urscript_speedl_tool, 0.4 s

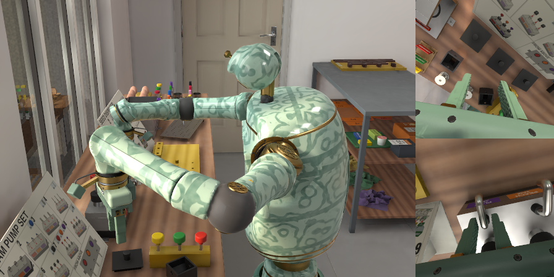R -284 702 1452, 0 100 0, 3 0 -100, 24. L -205 580 884, 0 100 0, -46 0 89, 47. Base. Camera 807, 0 37 93, 100 0 0

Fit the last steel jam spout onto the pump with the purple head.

speedl(in_tool([0.034, -0.017, -0.094, 0.00, 0.00, 0.00]), a=5) # right
rq_move(106) # right
speedl(in_tool([0.000, 0.000, 0.000, 0.00, 0.00, 0.00]), a=5) # left
rq_move(145) # left
set_base([0.000, 0.000, 0.000])
